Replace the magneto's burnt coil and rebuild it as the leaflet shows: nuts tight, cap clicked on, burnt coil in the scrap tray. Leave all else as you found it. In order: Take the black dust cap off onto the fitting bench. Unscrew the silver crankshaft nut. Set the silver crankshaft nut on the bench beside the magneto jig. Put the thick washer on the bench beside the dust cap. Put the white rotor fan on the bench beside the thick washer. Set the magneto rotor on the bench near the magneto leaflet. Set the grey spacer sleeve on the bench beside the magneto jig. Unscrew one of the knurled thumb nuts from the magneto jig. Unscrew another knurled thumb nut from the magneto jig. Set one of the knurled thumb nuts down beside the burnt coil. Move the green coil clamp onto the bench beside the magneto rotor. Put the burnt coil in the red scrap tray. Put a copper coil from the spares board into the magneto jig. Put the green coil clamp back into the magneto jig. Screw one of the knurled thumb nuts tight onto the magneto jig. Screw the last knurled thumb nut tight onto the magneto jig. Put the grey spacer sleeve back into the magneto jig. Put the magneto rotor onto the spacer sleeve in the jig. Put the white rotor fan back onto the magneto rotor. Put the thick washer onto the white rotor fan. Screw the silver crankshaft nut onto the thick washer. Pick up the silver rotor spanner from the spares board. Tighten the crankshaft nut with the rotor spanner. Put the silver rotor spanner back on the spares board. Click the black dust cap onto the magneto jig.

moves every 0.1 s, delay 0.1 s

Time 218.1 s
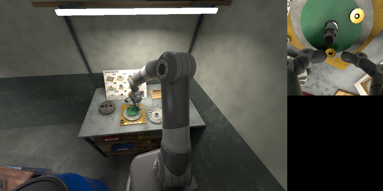C544 R483670388500600500442500582028t500471659i530624658m500522660r470624658e525540324

R510500481t500507498
R518499491t500503499
R516500507t500501500
R518501513t500499500m500499499
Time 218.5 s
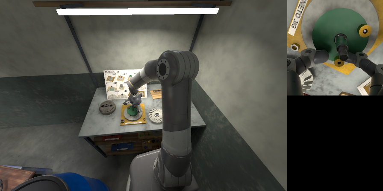C544 R486670384500600501442499581024t500477658i530624657m500524661r470624657e527537321

R520501510
R506500514m500496498
R489500520m500497499
R483501509m500499500
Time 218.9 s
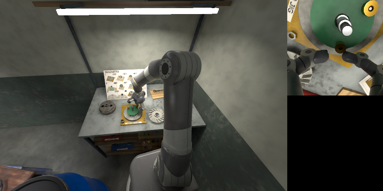C544 R489670390500600500442500582023t500476658i530624657m500522660r470624657e528540325

R485500492i500501499
R480499487
R477499490t500503499
R491500486t500506498
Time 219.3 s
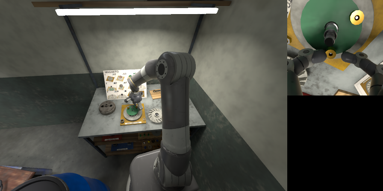C544 R483670388500600500442500582028t500470660i530624657m500522660r470624657e525540324

R510500481t500507497
R517499491t500504499
R516499507t500501500
R518501512
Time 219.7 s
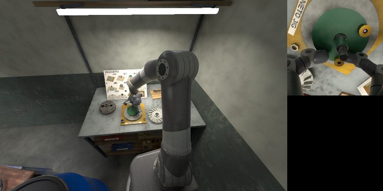C544 R486670384500600501442500581024t500477657i530625657m500524661r470624657e527537321

R520501510t500499500
R506500514
R489500520m500497499
R483501509m500499500
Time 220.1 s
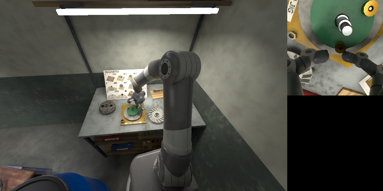C544 R490670390500600500442500582023t500476658i530625657m500522660r470624657e528540325

R484500492
R479499487
R475500488t500503499
R490500486t500506498
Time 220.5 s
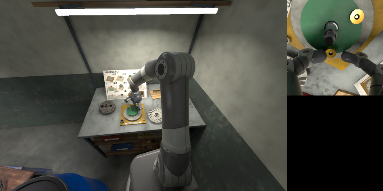C544 R483670388500600500442500582028t500470660i530625656m500522660r470624657e525540324

R510500481t500507498
R517499491t500503499
R516499507t500501500
R518501512t500499500
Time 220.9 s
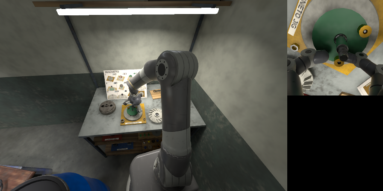C544 R486670384500600501442500581024t500477658i530625656m500524661r470624657e527537321

R520501510
R506500514m500496498
R489500520e499510516
R483501509
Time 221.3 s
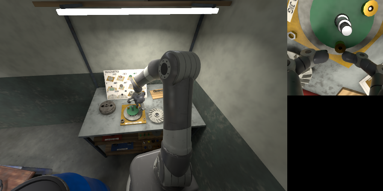C544 R489670390500600500442500582023t500476658i530625656m500522660r470624657e528540325

R485500493
R479499487m500501500
R475500488t500504499
R491500486t500507498
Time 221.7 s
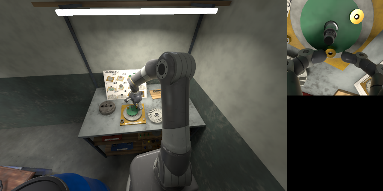C544 R483670388500600500442500581028t500470660i530625656m500522660r470624657e525540324

R510500481t500508498
R517499491t500503499
R516500507t500501500
R518501512t500499500m500499500
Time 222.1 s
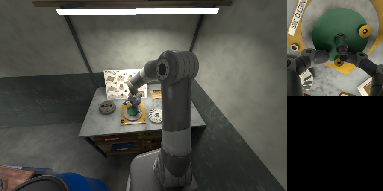C544 R486670384500600501442500581024t500477658i530625656m500524660r470624657e527537321

R520500508m500497500
R508500508m500495499
R493500509t500499500
R487501503m500499499
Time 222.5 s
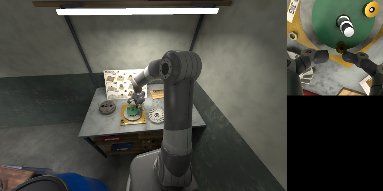C544 R490670388500600500442500582022t500476658i530625656m500522660r470624657e528539323

R488500495
R493499495m500501500
hold
R500500500
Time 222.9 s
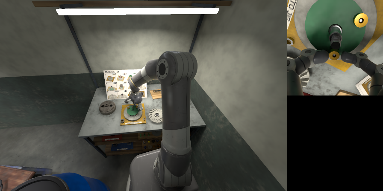C544 R486670387500600500442500582023t500476658i530625656m500522660r470624657e527539323

hold
R501500501
R506500504
R510500508
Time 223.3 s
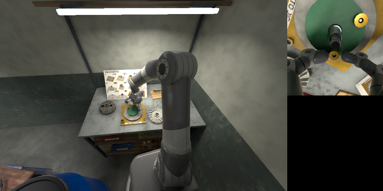C544 R487670388500600500442500582023t500476658i530625656m500522660r470624657e527539323

R505500512
R497500512
R491500501
R487500490
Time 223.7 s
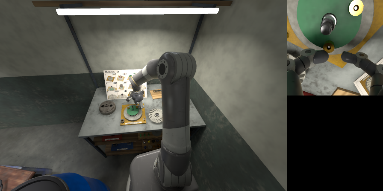C544 R488671392500600500442500582023t500475658i530625656m500522660r470624657e527540325

R480500487
R475500488t500503499
R490501485t500506498
R510501481t500507498
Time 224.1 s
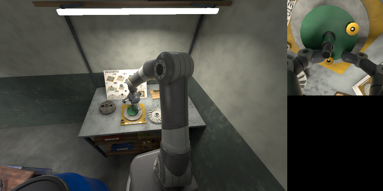C544 R482671386500600500442500581025t500474658i530625656m500522660r470624657e525539322

R517499492t500503499
R515499507t500501500
R518501512t500499500
R520501509m500497499
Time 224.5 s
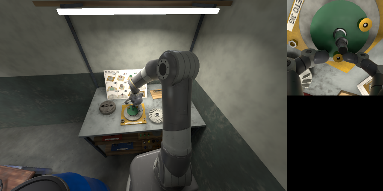C544 R489671386500600500442500581025t500477658i530625656m500525661r470624657e528538321

R506500514m500496499
R488500520m500497499
R483501509m500499500
R485500492
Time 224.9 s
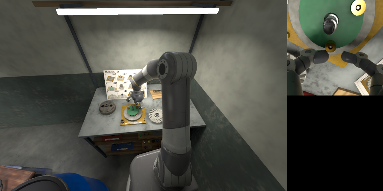C544 R488671392501600500442501582024t500475658i530625656m500522660r470624657e527540325

R480499486
R475500488t500503499
R490501486t500506499e500496493
R509501481t500507498
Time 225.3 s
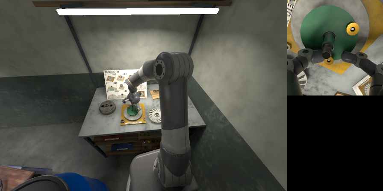C544 R482671386500600500442500582024t500474658i530625656m500522660r470624657e525539322

R518499491t500503499
R516499507t500501500
R519501513t500499500
R520501510
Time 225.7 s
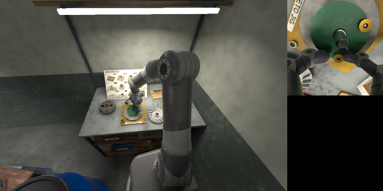C544 R489670386500600500442500581025t500477658i530625656m500525661r470624657e528538321

R506500514
R489500520m500497499
R484501509m500499500
R485500492
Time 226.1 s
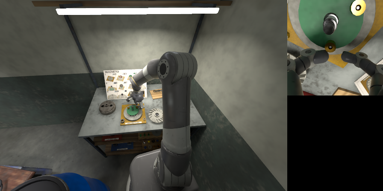C544 R488671392500600500442500582023t500475658i530625656m500522660r470624657e528540324

R480499487
R475500488m500501500
R490501485t500506499
R509501481t500507498
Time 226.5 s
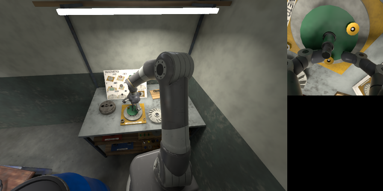C544 R482671386500600500442500582025t500474658i530625656m500522660r470624657e525539322

R518499492t500503499
R516499507
R518501512t500499500m500498499
R520500509
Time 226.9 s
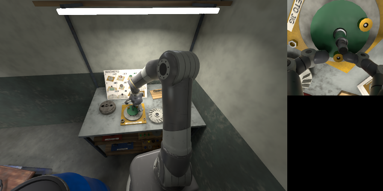C544 R489671386500600500442500581025t500477657i530625656m500526661r470624657e528538321

R506500514m500495498
R488500520m500496499
R483501509m500499500
R485500492
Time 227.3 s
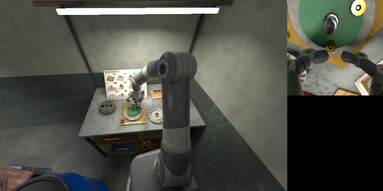C544 R488671392501600500442501582023t500475658i530625656m500521660r470624657e527540325

R480500486t500501500
R474500487m500501500
R489501485t500505499
R509501481t500507498
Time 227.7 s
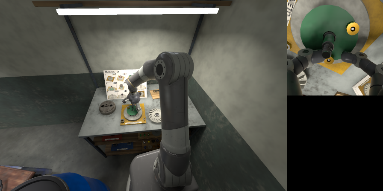C544 R482671386500600500442500581025t500474658i530625656m500522660r470624657e525539322

R517499491t500503499
R516499507t500501500
R519501513
R524500512t500499500m500499500
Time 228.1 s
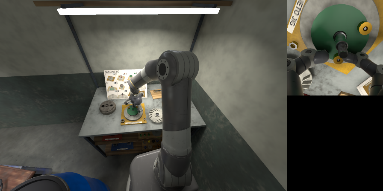C544 R489671386500600500442500581026t500476658i530625656m500526661r470624657e528538321

R510500508m500496499
R493500509
R486501503
R487500495500496500500
